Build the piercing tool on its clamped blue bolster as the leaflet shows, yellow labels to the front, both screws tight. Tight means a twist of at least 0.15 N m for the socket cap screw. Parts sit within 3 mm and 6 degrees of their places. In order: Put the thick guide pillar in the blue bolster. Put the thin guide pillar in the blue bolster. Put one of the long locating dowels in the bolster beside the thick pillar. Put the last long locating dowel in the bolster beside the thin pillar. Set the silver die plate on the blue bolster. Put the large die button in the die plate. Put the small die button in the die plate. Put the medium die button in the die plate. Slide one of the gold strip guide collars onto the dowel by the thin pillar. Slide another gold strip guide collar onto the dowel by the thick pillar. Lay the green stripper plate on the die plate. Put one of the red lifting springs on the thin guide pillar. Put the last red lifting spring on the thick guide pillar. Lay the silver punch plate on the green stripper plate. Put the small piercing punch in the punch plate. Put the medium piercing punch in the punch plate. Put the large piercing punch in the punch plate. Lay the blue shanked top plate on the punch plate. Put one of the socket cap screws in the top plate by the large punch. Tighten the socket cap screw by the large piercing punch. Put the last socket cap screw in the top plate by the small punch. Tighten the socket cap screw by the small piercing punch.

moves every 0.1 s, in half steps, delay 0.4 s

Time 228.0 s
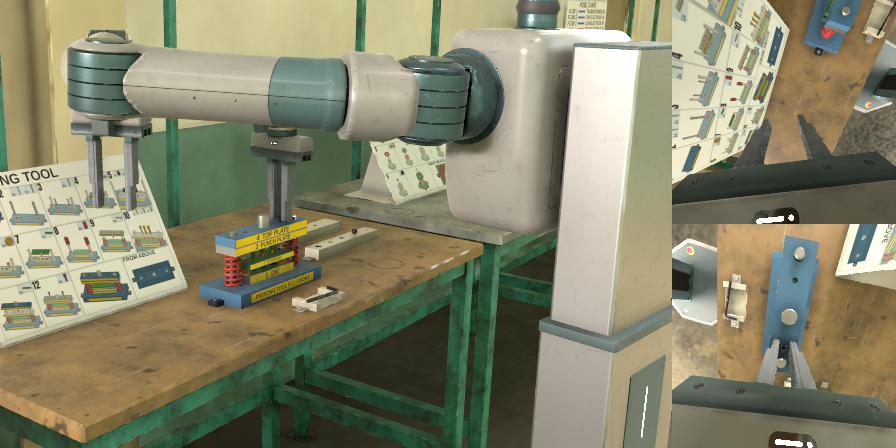C514 R473615697500600500418500557018e553562724 L404594627500600500598500481049e425530544

R503498501500374500500
R503498501500360500500
R504498498500354500500
R502498499499350503500
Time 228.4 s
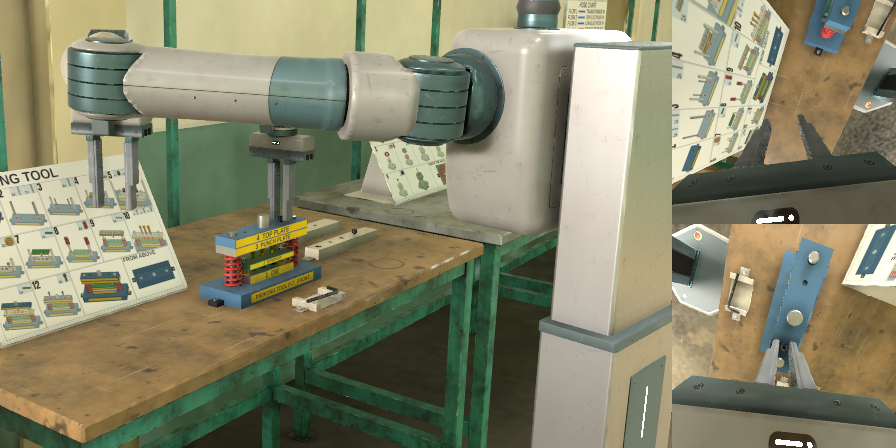C514 R473615696500600500408501539018e553561724 L404594626500600500598500481049e425530544

R502498499499350503500
R504498500498350501500
R503498501500350500500
R503498501500350500500
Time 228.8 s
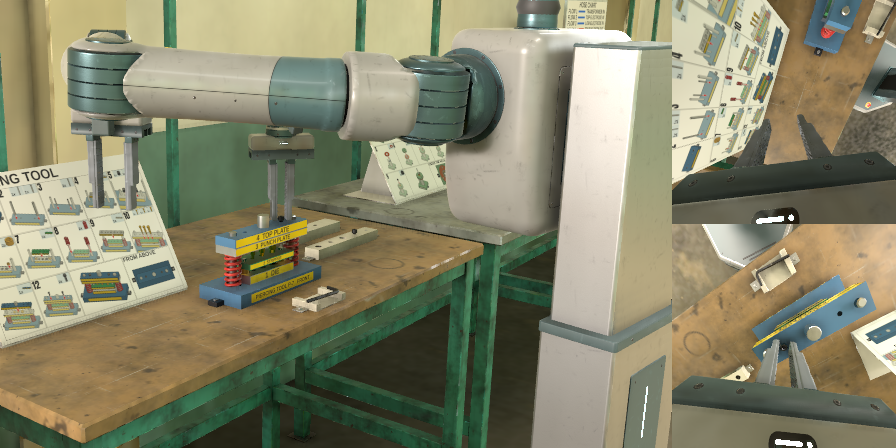C514 R473615697501600500406501465018e552557725 L404594626500600500598500481049e425530544

R502498499500348500500
R504498498498348501500
R504498500498348501500
R504498500498350501500
